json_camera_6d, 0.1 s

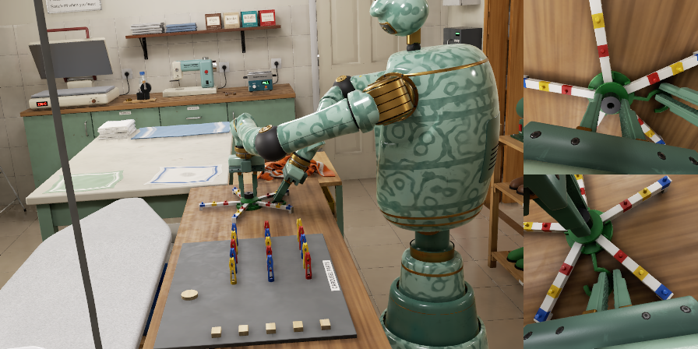R 52 73 1906, -49 84 22, -3 -26 96, 10. L -41 57 1875, 6 96 26, 100 -5 -4, 29. Base. Camera 598, -7 -96 -27
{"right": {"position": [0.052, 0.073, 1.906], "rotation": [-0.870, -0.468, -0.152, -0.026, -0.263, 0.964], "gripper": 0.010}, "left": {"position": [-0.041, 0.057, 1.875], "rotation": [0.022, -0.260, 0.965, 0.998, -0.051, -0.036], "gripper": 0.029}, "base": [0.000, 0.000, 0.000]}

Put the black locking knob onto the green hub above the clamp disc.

{"right": {"position": [0.052, 0.073, 1.906], "rotation": [-0.870, -0.469, -0.152, -0.026, -0.263, 0.964], "gripper": 0.010}, "left": {"position": [-0.041, 0.060, 1.875], "rotation": [0.042, -0.260, 0.965, 0.997, -0.044, -0.055], "gripper": 0.000}, "base": [0.000, 0.000, 0.000]}
